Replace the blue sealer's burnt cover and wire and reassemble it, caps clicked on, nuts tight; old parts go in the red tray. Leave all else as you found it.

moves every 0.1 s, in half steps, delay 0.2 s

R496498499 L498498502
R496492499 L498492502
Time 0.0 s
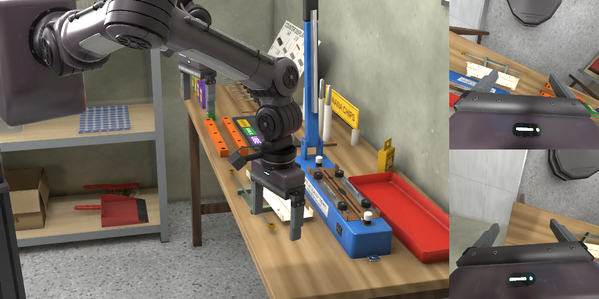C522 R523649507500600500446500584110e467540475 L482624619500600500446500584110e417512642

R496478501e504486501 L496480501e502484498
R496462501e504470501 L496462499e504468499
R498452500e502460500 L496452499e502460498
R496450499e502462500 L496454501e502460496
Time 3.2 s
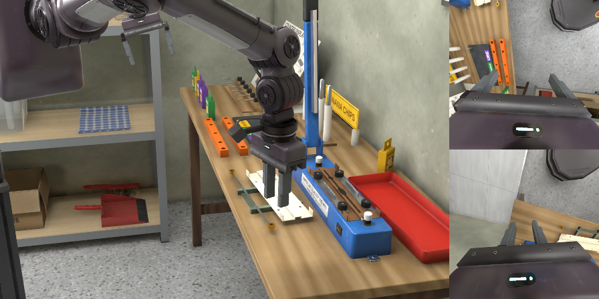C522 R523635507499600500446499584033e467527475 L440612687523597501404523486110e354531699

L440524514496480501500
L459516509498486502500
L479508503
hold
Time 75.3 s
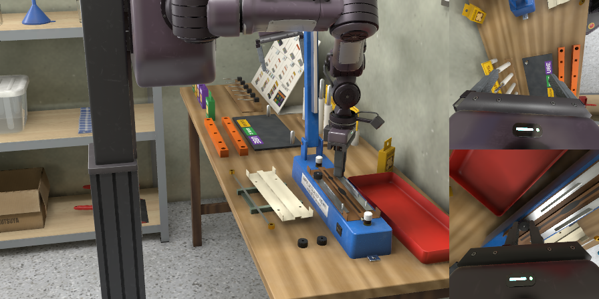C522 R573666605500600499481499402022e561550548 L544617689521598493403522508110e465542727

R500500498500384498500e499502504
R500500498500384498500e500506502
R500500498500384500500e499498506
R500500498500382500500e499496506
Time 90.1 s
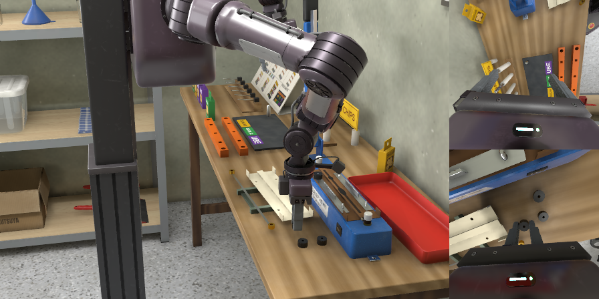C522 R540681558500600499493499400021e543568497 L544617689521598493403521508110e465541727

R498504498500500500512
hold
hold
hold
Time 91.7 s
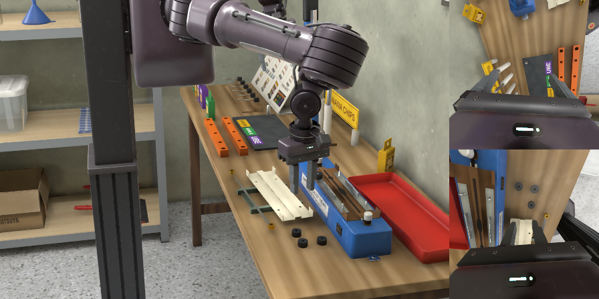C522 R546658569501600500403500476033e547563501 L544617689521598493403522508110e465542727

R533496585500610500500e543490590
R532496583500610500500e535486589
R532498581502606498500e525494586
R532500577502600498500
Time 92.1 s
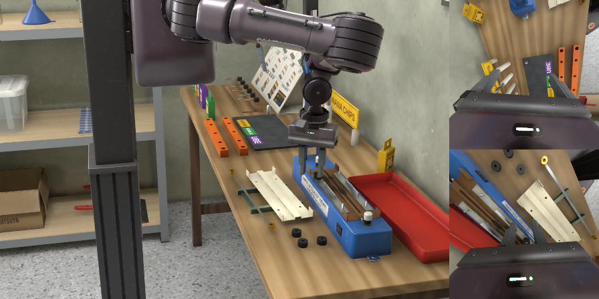C522 R553657589500600499417501556033e557561522 L544617689521598493403521508110e464542727

R521510553502574500500
R511520528500542500500
R503516508500518500500
hold
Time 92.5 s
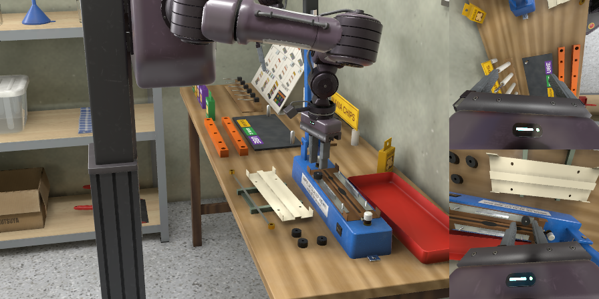C522 R559660602500600499461501592033e559565533 L544617689521598493403522507110e464542727

hold
hold
R498512498502500498500
R498524498
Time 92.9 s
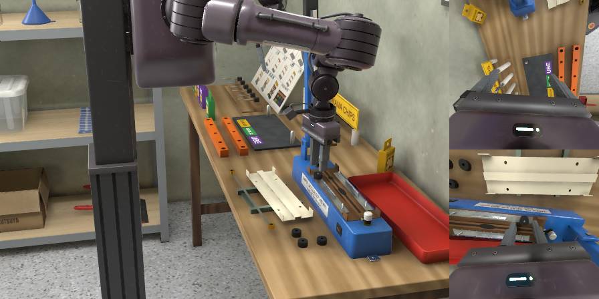C522 R559661602500600499462501592033e559565534 L544617689521598493403522508110e464542727

R498526498
R498522498
hold
R498502498
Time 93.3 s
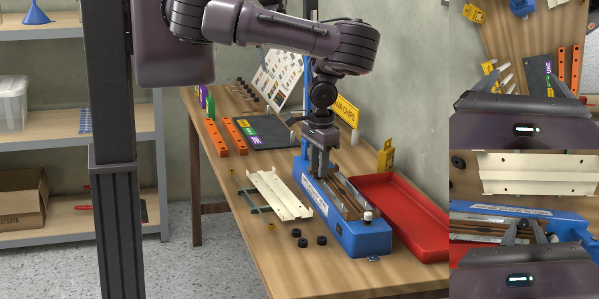C522 R559666602500600500462500593033e559568534 L544617689521598493403522507110e464542727

hold
R500500498500500500467
hold
R498498498
hold
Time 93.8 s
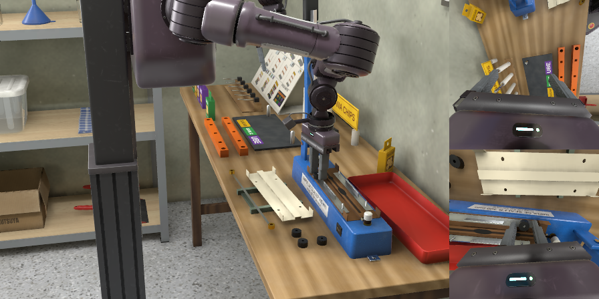C522 R559667602500600500462500593033e559568534 L544617689521598493403522508110e464542727

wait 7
R499498496
hold
hold
R499498496502450500500e503482506
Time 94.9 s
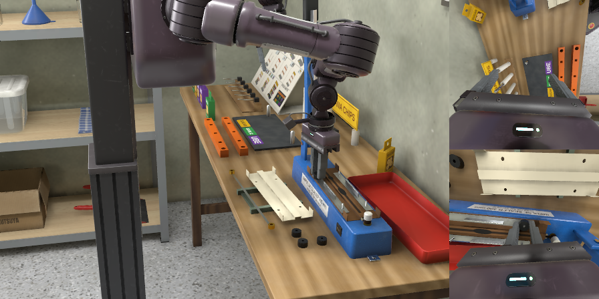C522 R559666602500600500462500592021e559568534 L544617689521598493403522507110e464542727

R499498496502400500500
R499498496500384498500
R499498496498382498500e507466521
R499498496498382500500
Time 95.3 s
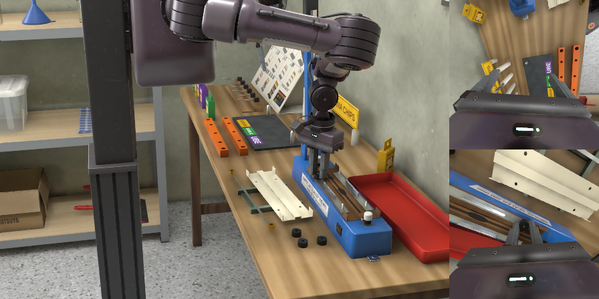C522 R559666602500600501417499556020e559564535 L544617689521598493403522508110e465541727

R499498496498382498500
R499498496500382498500e505462527
R499498496500382500500
R499498496500382498500
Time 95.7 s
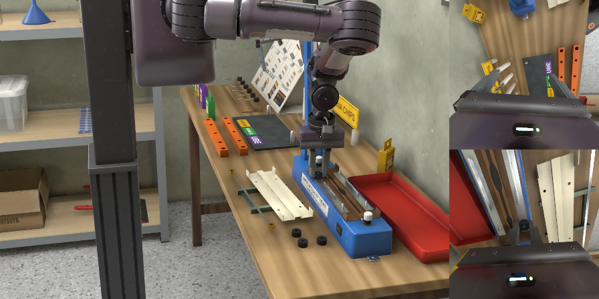C522 R559666602499600501405499469020e561556539 L544617689521598493403522508110e464542727

R499498496500382498500
R499498496500384498500e500484516
R499498496500384498500e502500502
R499498496500382498500e499506504
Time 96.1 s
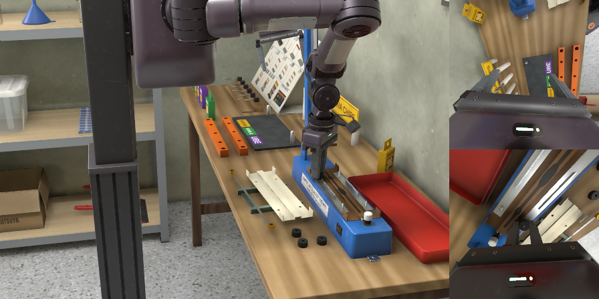C522 R559666602499600500475500403020e561550544 L544617689521598493403522508110e465542727

R501498496500382500500e501498504
R501498496500384500500e502500500
R501498496500382500500e502504498
R501498496500382500500
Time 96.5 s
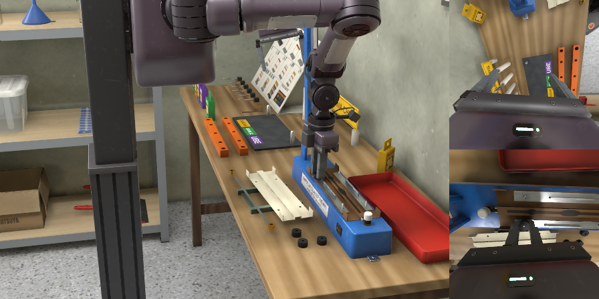C522 R559666602499600499551500414020e561550544 L544617689521597493403522508110e465541727

R501498496500384500500e502496502
R501498496502384500500e501502496
R499498496502382500500e500496500
R499498496500382500500e499500506
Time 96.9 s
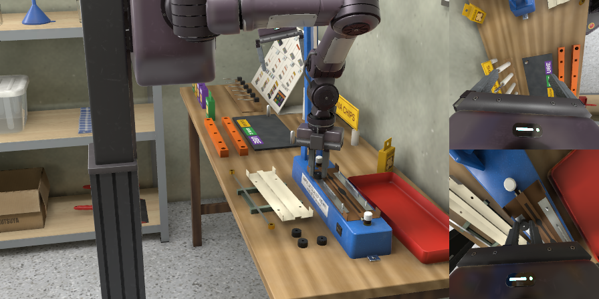C522 R559666602500600499599500487020e561550544 L544617689521598493403522508110e465541727

R498498498500384500500e499498508
R498498498500382500500e499498506
R498498498500390500510
R499498496500434500507
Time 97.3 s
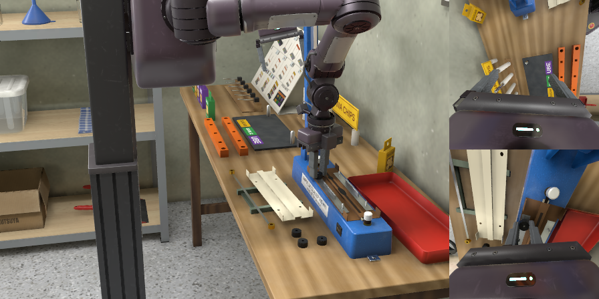C522 R559666602500600500572500570020e561549545 L544617689521598493403521508110e464542727

R499498496500478500500
R499498496500496500500
hold
hold
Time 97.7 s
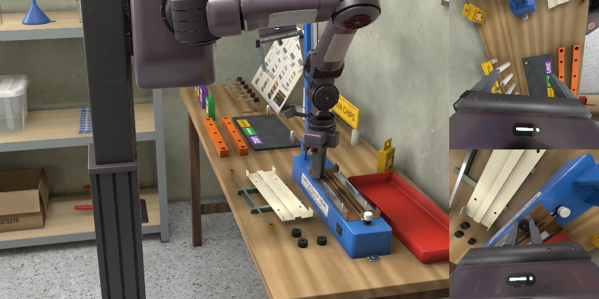C522 R559666602500600500548500588030e561547546 L544617689521598493403522508110e464542727

R498500500500508500500
R498500500500550500500
R498500500500594500500
R498498498500614498500
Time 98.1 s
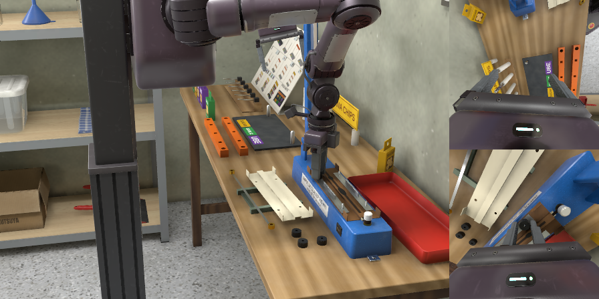C522 R559666602500600499562500579027e561549545 L544617689521598493403522508110e464543727

R499498496500618498500
R498500498500618500500
R500500498500616500500
R498498498500616500500
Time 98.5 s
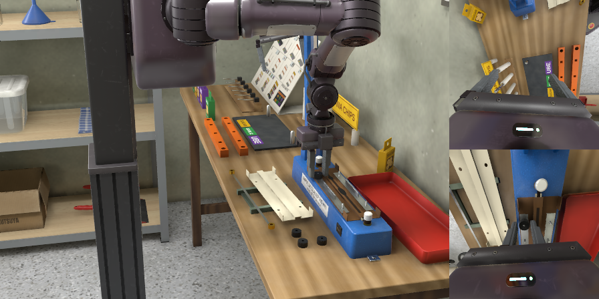C522 R559666602500600499600500491027e561557540 L544617689521598493403522508110e464543727

R498498498500618500500
R498500498500618500500
R498500498500616500500e493528491
R498500498500616500500
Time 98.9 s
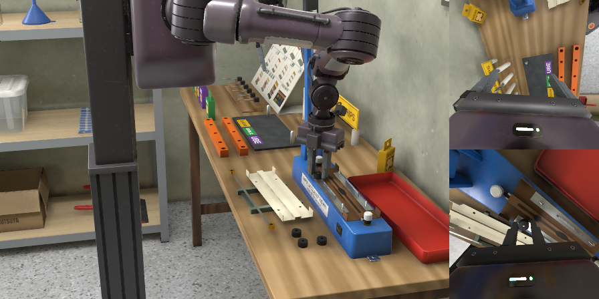C522 R559666602499600499564500423027e560565535 L544617689521598493403522508110e464543727

R498500498500616500500
R498500498498618500500
R498498500498618500500e500504502
R498498498500616500500
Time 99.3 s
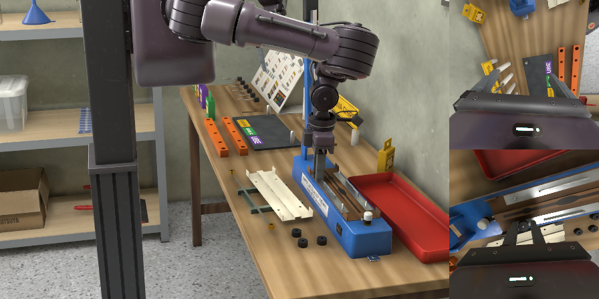C522 R559666602499600500468499405027e558571533 L544617689521598493403522508110e464542727

R498498500500616498500e500500500
R496500498500616500500e500500502
R500498498500616500500e502496502
R500500498500618500500e500502500
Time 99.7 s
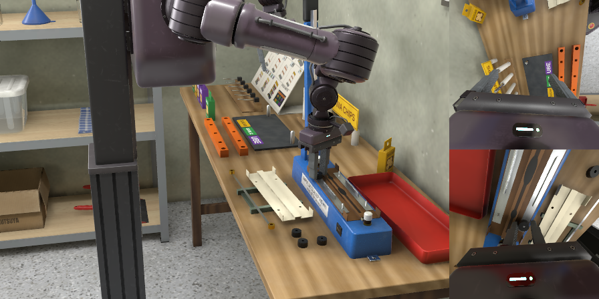C522 R559666602499600500411500454027e558571533 L544617689521598493403522507110e464542727

R498498498500618500500e500500502
R498498498500618500500e498506500
R498498498500618500500e502496502
R498500498500618500500
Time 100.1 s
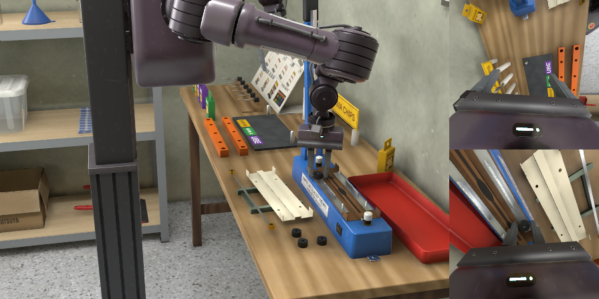C522 R559666602500600501414500552027e558571532 L544617689521598493403522508110e464542727

R500498500500608500473e496514498
R499500496500568500500
hold
hold
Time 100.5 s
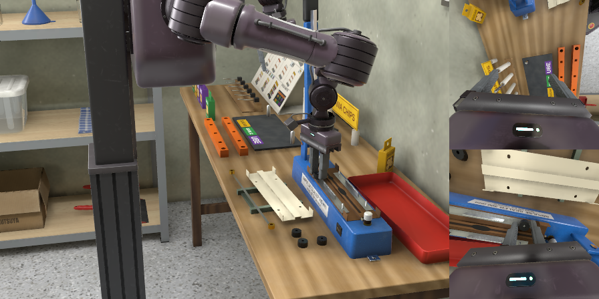C522 R559666602500600500461500592027e557573532 L544617689521598493403522508110e464542727

hold
hold
R499500496500492500500
R499500496500450500500
R499500496500404500500
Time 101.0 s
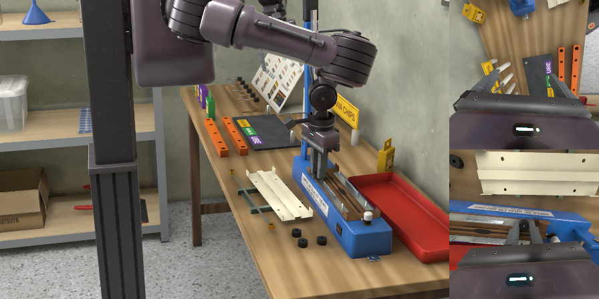C522 R559666602500600501461500592021e557573532 L544617689521598493403522507110e464542727

R499500496500386500500e509470511
R499500496500382500500
R499500496500380500500
R499500496500380500500e508468517
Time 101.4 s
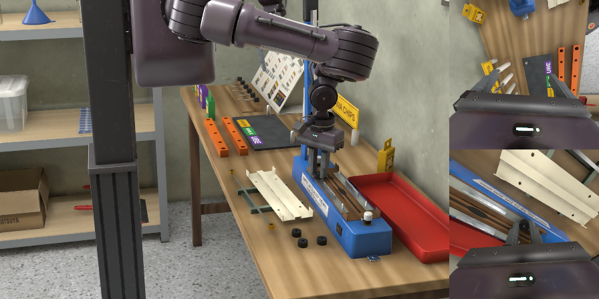C522 R559666602500600501412499547021e559567533 L544617689521598493403522508110e465541727

R499500496500380498500
R499500496500380498500
R499500496500382498500e505466521
R499500496500382500500
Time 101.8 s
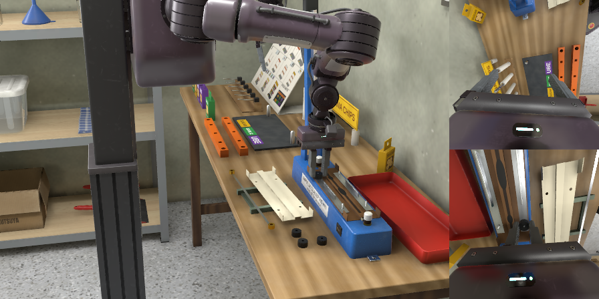C522 R559666602499600501409500459021e560561536 L544617689521598493403522508110e465541727

R499500496500382500500
R499500496500382498500e502464529
R499500496500382498500
R499500496500382498500e500484518
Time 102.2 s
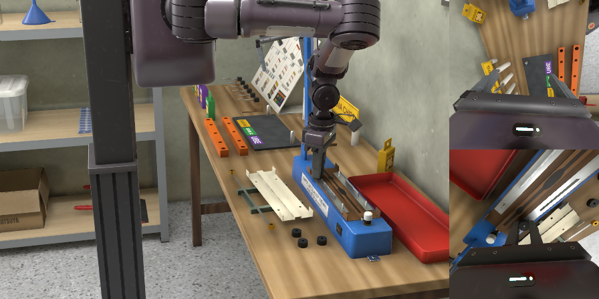C522 R559666602499600500476500403021e561553542 L544617689521598493403522508110e465542727

R499500496500382500500e501496506
R499500496500384500500e501498506
R499500496500384500500e499502504 Le502500500
R499500496500382500500e499502508
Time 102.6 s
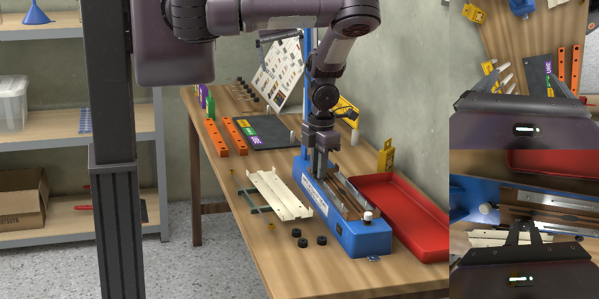C522 R559666602499600500561500421021e561550544 L544617689521598493403522508110e465540727

R499500496500382500500e499500508
R499500496500382500500e499504504
R499500496500384500500
R499500496500384500500e501496504
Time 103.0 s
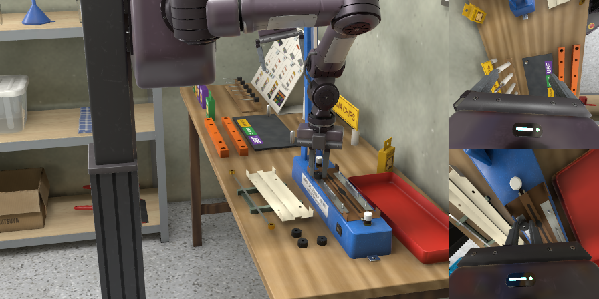C522 R559666602500600499600500498021e561550544 L544617689521598493403522507110e464542727

R499500496500382498500 Le504490501
R499500496500390500510
R499500496500432500506
hold
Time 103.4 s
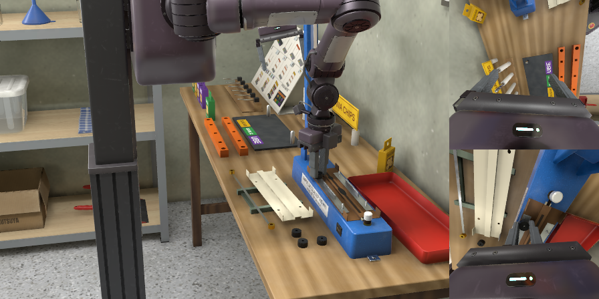C522 R559666602500600500557500582021e561546547 L544617689521598493403521508110e465541727

hold
R499500496500500500500
hold
hold
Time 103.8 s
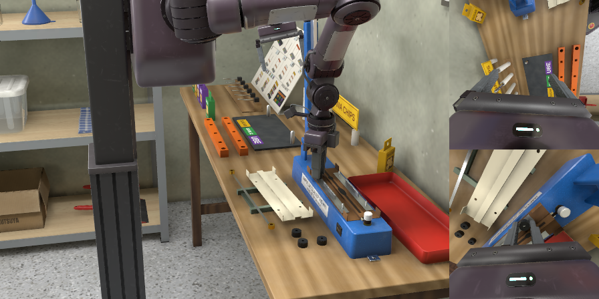C522 R559666601500600500548500588027e560546547 L544617689521598493403522508110e465541727

hold
hold
hold
R498500500
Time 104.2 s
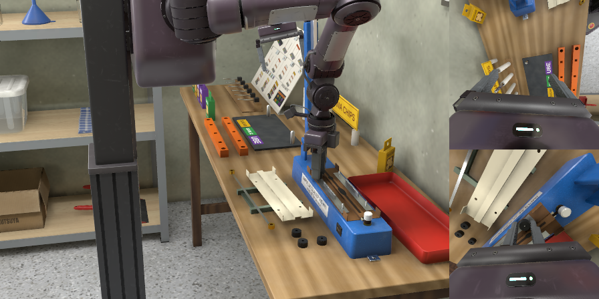C522 R559666602500600500548500588027e560546547 L544617689521598493403522508110e464541727

hold
hold
hold
R498498498500550500500e503534476
R498498498500600500500
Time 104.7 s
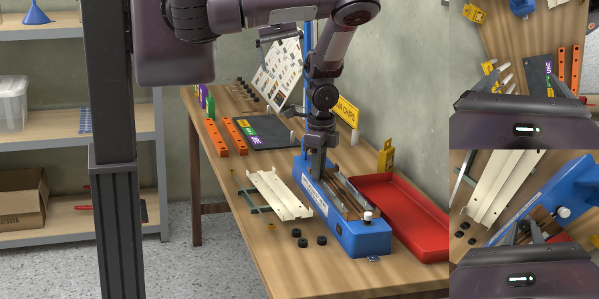C522 R559666602500600500548500588027e560546547 L544617689521598493403522508110e464541727

R501500496500616498500
R501500496500616498500
R498500498500616500500
R498498500500616500500
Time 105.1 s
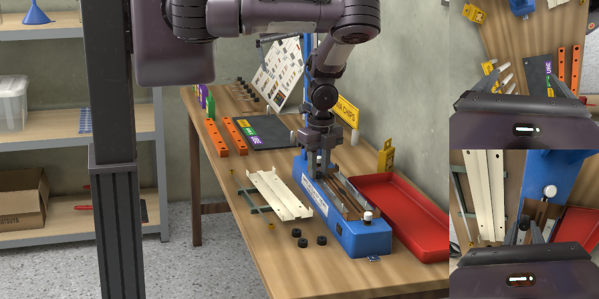C522 R559666602500600499599500514027e561556540 L544617689521598493403522508110e464541727

R498498498500618500500
R498500498500618500500
R498500498500616500500e497520494
R498500498500616500500
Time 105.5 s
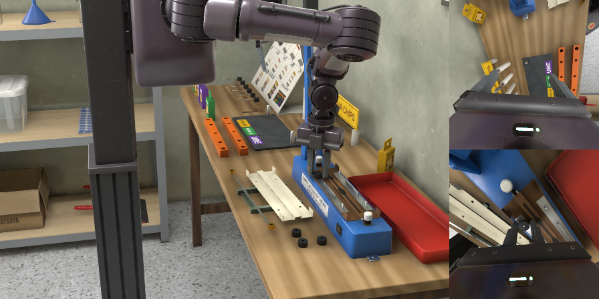C522 R559666602499600499579500439027e560564536 L544617689521598493403522507110e464542727

R498498500500616498500
R496500498500618500500
R499500496500618500500e493526493
R500498498500616500500e496514498
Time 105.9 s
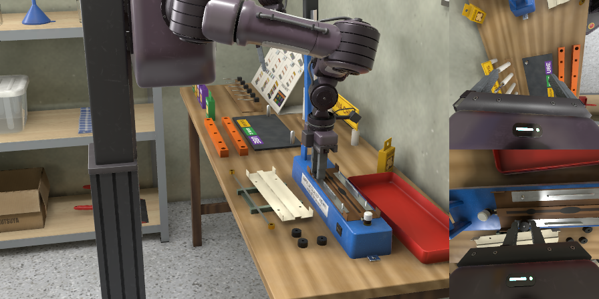C522 R559666602499600500502500400027e558569534 L544617689521598493403522508110e464542727

R498498500500616500500e500502502
R498500500500618500500e500500502
R498498498500618500500e500500502
R498498498500616500500e500502500
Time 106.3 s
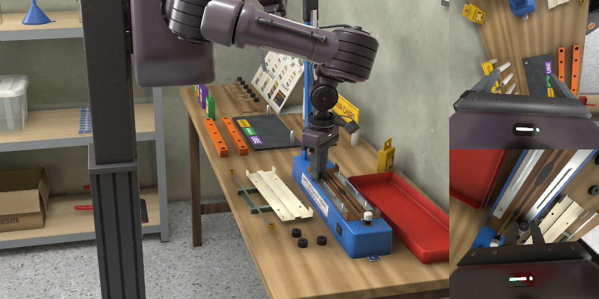C522 R559666602499600500423500436027e558571533 L544617689521598493403522508110e464541727

R498498498500616500500e500502502
R498500498500618500500e500502502
R500500498500618500500e500502502
R498500498500618500500e500502502
